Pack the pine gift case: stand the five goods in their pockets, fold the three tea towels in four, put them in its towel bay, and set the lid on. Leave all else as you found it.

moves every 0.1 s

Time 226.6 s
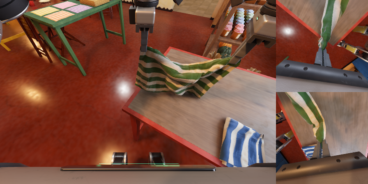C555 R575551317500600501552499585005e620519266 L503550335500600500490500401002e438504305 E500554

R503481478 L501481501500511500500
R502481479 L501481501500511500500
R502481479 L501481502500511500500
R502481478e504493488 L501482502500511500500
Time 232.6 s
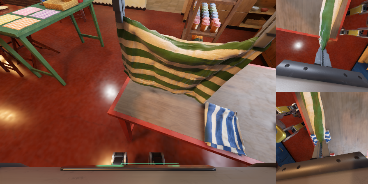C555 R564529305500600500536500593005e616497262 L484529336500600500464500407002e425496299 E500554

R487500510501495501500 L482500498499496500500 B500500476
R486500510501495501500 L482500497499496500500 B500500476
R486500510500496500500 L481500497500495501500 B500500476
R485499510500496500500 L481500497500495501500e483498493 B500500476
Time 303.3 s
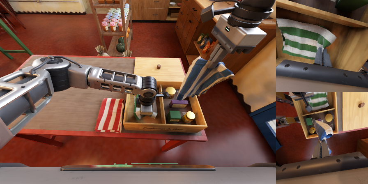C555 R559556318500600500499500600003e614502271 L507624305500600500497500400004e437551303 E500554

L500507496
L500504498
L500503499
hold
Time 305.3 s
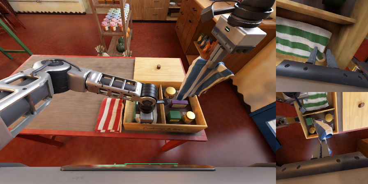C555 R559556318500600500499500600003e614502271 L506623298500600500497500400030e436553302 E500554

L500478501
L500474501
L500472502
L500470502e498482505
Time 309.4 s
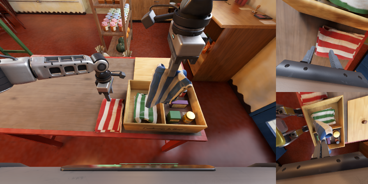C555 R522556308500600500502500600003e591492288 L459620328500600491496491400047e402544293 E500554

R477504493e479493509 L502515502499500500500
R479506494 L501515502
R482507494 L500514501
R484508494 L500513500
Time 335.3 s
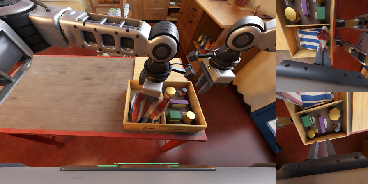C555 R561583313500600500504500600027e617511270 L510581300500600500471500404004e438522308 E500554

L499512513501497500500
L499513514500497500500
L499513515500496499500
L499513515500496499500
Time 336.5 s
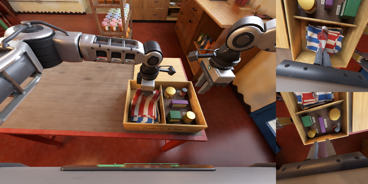C555 R561583313500600500504500600027e617511270 L508600319500600500487500401004e438533307 E500554

L498517513500497500500
L498517513501497500500e502506499
L498517512501497500500e503506499
L498517511500498500500e503507499
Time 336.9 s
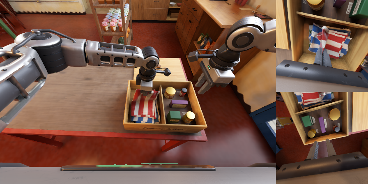C555 R561583313500600500504500600027e617511270 L507609325500600500492500400004e439537307 E500554

L499516511500498499500
L499515509500498500500
L499514508500498500500
L499513507
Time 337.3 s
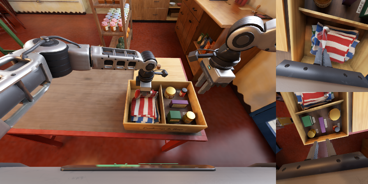C555 R561583313500600500504500600027e617511270 L506615329500600500495500400004e441540306 E500554

L499512506500499500500
L499510505501499500500
L499508504501499500500
L500505503
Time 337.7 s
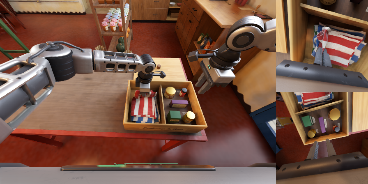C555 R561583313500600500504500600027e617511270 L506619331500600500496500400004e442543306 E500554

L500503502
hold
hold
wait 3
L500499501
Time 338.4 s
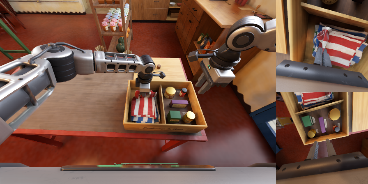C555 R561583313500600500504500600027e617511270 L506621332500600500496500400004e442543306 E500554

L500498502
L501497503
L501495505
L500494506
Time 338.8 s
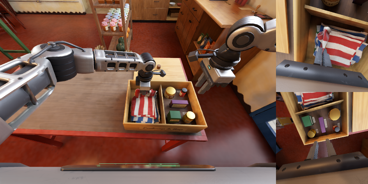C555 R561583313500600500504500600027e617511270 L506619334500600500496500400004e443543306 E500554

L500494507
L500494507
L500495507
L500497507
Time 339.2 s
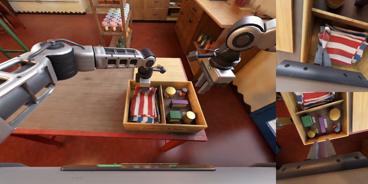C555 R561583313500600500504500600027e617511270 L506617336500600500496500400004e443542306 E500554

L501498507
L501498506
L500498505
hold
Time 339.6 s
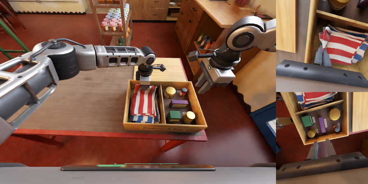C555 R561583313500600500504500600027e617511270 L506616339500600500496500400004e445541306 E500554

L500499502
hold
hold
hold
L500500500500500500508
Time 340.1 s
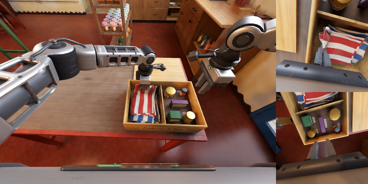C555 R561583313500600500504500600027e617511270 L506615339500600500496500400004e445541306 E500554

hold
L500500500500500500510
L500500500500500500505
L500500500500500500505
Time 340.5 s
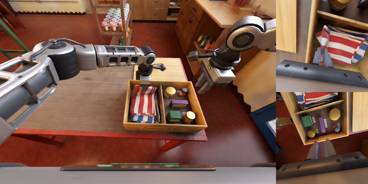C555 R561583313500600500504500600027e617511270 L506615339500600500496500400009e445541306 E500554

hold
hold
hold
L500500499500500500505
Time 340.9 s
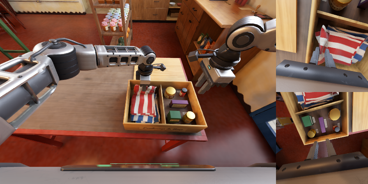C555 R561583313500600500504500600027e617511270 L506615339500600500496500400024e445541306 E500554

hold
L499498500
L500497500
L500494500
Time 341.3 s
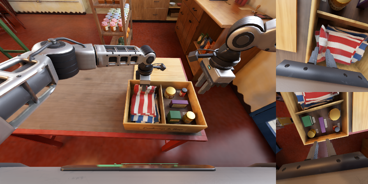C555 R561583313500600500504500600027e617511270 L506615339500600500496500400025e445541306 E500554

L500492500
L500488500
L500485499
L500483499e497488502
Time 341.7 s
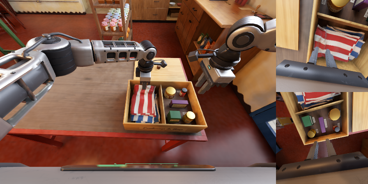C555 R561583313500600500504500600027e617511270 L506609339500600500496500400025e443538307 E500554

L500482500
L499481499
L496481498
L492481496
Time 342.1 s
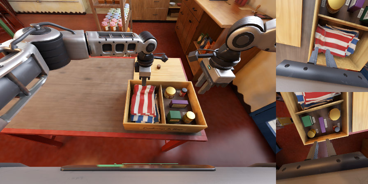C555 R561583313500600500504500600027e617511270 L505601338500600500496500400025e441534307 E500554

L488479494
L484478492
L480479491
L476481490e473486497
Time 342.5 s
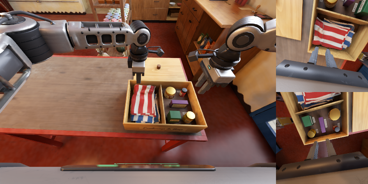C555 R561583313500600500504500600027e617511270 L497591335500600500496500400025e432529307 E500554

L473483489
L469488488
L465492487
L463494487
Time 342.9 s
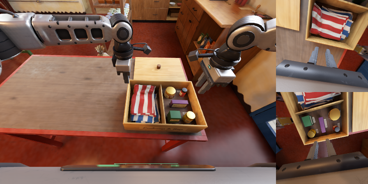C555 R561582313500600500504500600027e617511270 L483586329500600501496501400025e418524304 E500554

L462494487
L462495486e463495482
L462495486e465494480
L464496487e470495480
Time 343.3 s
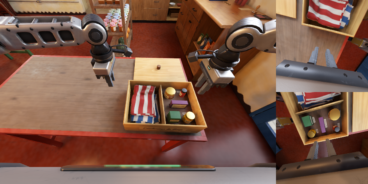C555 R561583313500600500504500600027e617511270 L468585324500600501496501400025e402523296 E500554

L468497489
L475496492
L484497494
L491499497
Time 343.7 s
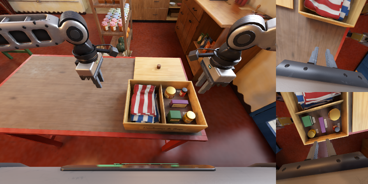C555 R561582313500600500504500600027e617511270 L457582320500600500496500400025e392521289 E500554

hold
L499500500
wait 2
R499500502500501500500
R498500505501502501503
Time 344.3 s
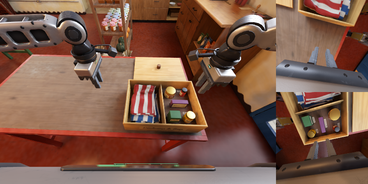C555 R561582314500600500504500600027e616511270 L456582320500600500496500400025e392521288 E500554

R497501509501504501500
R496502512501507501500
R494502515502509502500
R494502519503511503503
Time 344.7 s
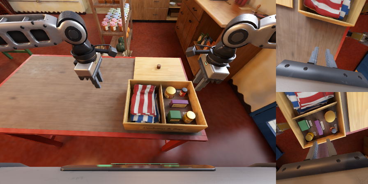C555 R559583319498600502514498599030e615511273 L456582320500600500496500400025e392521288 E500554

R493503522504512503500e493498511
R492503524504513503500e492498512
R491503526504514504500e490498513
R491503526504515504505
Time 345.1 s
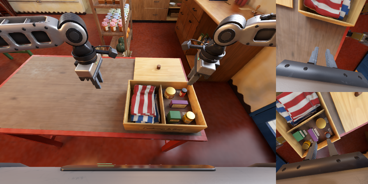C555 R556585329494599508533494594033e611511278 L456583320500600500496500400025e392522288 E500554

R491502526504515504500
R491503526504514504500
R492503526504514503500
R492503526504515503505
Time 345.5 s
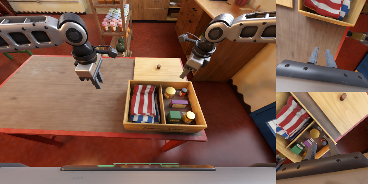C555 R552586340492598516554491584038e607512284 L456583320500600500496500400025e392522288 E500554

R492503526504515504500
R492502526504514504500
R492503526504514503500e487501512
R492503526504514503504e486500512
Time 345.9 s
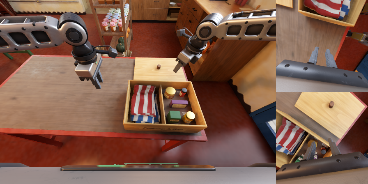C555 R548588352491597523571490569043e601513289 L456583320500600500496500400025e392522288 E500554

R492503526504514503500e486500511
R492503526504515503503
R492502526504515504500
R492502526505514504500
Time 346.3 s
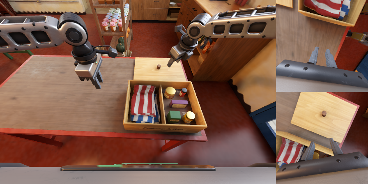C555 R545589363492595531586491551050e594514295 L456583320500600500496500400025e392522288 E500554

R493503526505514503500
R492503526504514503505
R492502526504515504500
R492502525504515504500
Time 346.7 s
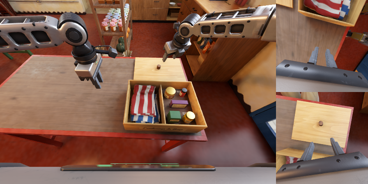C555 R541590375494592538595493530055e587517300 L456583320500600500496500400025e392522288 E500554

R493503525504514503500
R493503525504514503504e477505510
R494502523504513503500e478505509
R495501520503511503500e480505507
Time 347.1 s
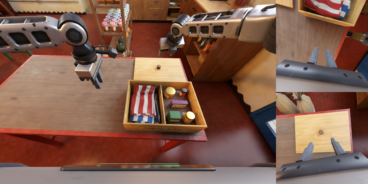C555 R538591386499590544600497509059e577520304 L456583320500600500496500400025e392522288 E500554

R495502517503509502500e483507505
R496502513502507502500e486506504
R497501509502505501500
R499500506501503501500
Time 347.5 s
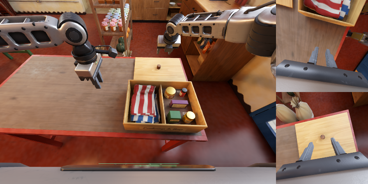C555 R537592392501588547600500498059e570522306 L456583320500600500496500400025e392522288 E500554

hold
R500500501500501500500
R499500500
hold
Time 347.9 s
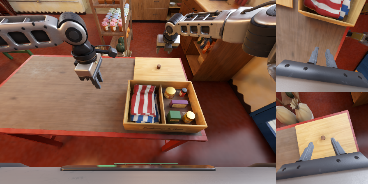C555 R536592392502588547600500496059e569523306 L456583320500600500496500400025e392522288 E500554

R500501500 L500501500
R501504500e501505500 L500505500e500505500
R500512500e501512500 L500512500e501513500
R500520500e501519500 L500519500e501519500
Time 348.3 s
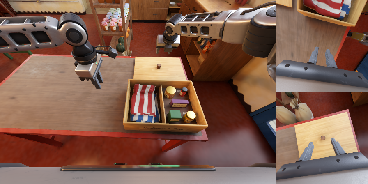C555 R536592392502588547600500496059e570523306 L456583320500600500496500400025e392522288 E500554

R500525500e500523500 L500525500e500522500
R500525500e500523500 L500526500e500523500
R500521500e500520500 L500521500e500521500
R500516500e500516500 L500516500e500517500
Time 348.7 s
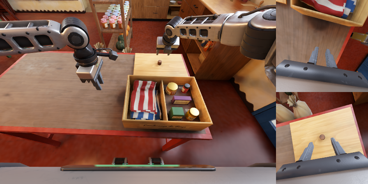C555 R536594392502588547600500496059e569524306 L456585320500600500496500400025e392524288 E500554

R500516500e500516500 L500515500e501515500
R500518500e500519500 L500518500e500518500
R500519500e500520500 L500519500e500520500
R500514500e501517500 L500514500e500518500
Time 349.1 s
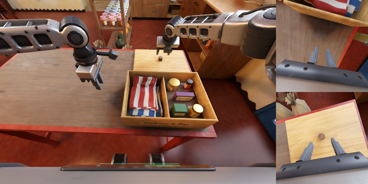C555 R536593392502588547600500496059e569524306 L456584320500600500496500400025e392523288 E500554

R500506500e501509500 L500506500e499510499
hold
R500500500
L500501500
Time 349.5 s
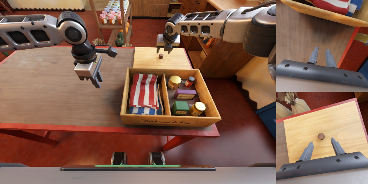C555 R536591392502588547600500496059e570522306 L456582320500600500496500400025e392522288 E500554

hold
hold
R500502501
R500503502
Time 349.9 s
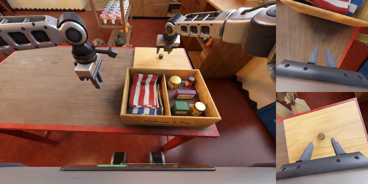C555 R536592392502588547600500496059e569523306 L456583320500600500496500400025e392522288 E500554

R500506503
R500508504500499500496
R500510506
R500512508500500500497
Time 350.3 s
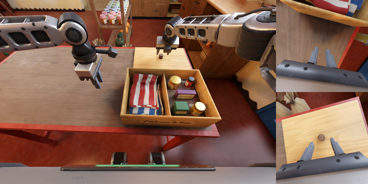C555 R536595394502588547600500497055e567526307 L456583320500600500496500400025e392522288 E500554

R500513508
R500513507500500500497
R500511506
R500510506501500500496
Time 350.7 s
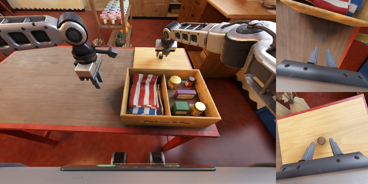C555 R536600397501589546600500497049e561532307 L456583320500600500496500400025e392522288 E500554

R500508505
R500507503
R500506502
R500505502500500500497
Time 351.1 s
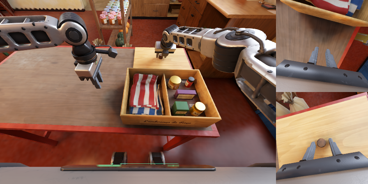C555 R536604399501588547600500497045e558535307 L456583320500600500496500400025e392522288 E500554

hold
R500502500
hold
hold
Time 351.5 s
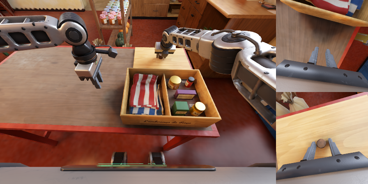C555 R536605399501588547600500497042e557536307 L456583320500600500496500400025e392522288 E500554

R500500500500500500460
R500500500500500500460
R500500500500500500490
R500500500500500500490
R500500500500500500490
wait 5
R500499500
hold
R500497500
